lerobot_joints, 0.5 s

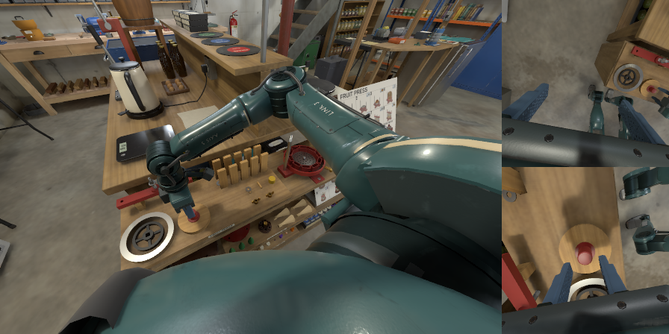R joints 92 20 -110 100 -92 71 -4, 421 -42 99, 1 0 -100, -99 12 -1, 42. L joints 133 49 -116 80 -65 102 -152, 482 332 408, 0 0 -100, 0 -100 0, 110. Torso joints 368. Base. Head -35 46. Camera 95 -46 557, 56 -40 -72, -58 -82 0
{"right_j1.pos": 91.9, "right_j2.pos": 20.1, "right_j3.pos": -109.8, "right_j4.pos": 99.5, "right_j5.pos": -91.7, "right_j6.pos": 70.6, "right_j7.pos": -3.9, "right_grip.pos": 38, "left_j1.pos": 132.7, "left_j2.pos": 49.0, "left_j3.pos": -115.9, "left_j4.pos": 80.0, "left_j5.pos": -64.9, "left_j6.pos": 102.3, "left_j7.pos": -152.4, "left_grip.pos": 100, "t1.pos": 368.0, "forward.pos": 0.0, "left.pos": 0.0, "turn_left.pos": 0.0, "pan.pos": -35.2, "tilt.pos": 46.3}

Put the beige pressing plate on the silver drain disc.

{"right_j1.pos": 87.8, "right_j2.pos": 19.1, "right_j3.pos": -112.0, "right_j4.pos": 96.9, "right_j5.pos": -95.3, "right_j6.pos": 67.6, "right_j7.pos": -4.3, "right_grip.pos": 38, "left_j1.pos": 132.7, "left_j2.pos": 49.0, "left_j3.pos": -115.9, "left_j4.pos": 80.1, "left_j5.pos": -64.9, "left_j6.pos": 102.3, "left_j7.pos": -152.4, "left_grip.pos": 100, "t1.pos": 368.0, "forward.pos": -0.3, "left.pos": -0.2, "turn_left.pos": 0.0, "pan.pos": -35.2, "tilt.pos": 46.3}
